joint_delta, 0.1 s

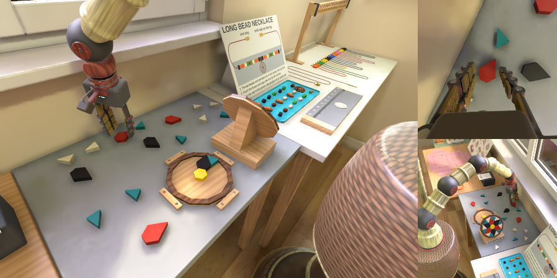R joints -49 54 15 64 -17 40 97, 577 552 799, 23 -3 -97, -57 -82 -11, 48. Torso joints 223. Camera 7 527 1202, 69 -33 -64, -39 -92 5

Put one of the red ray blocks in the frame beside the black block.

R502510502493497492501500
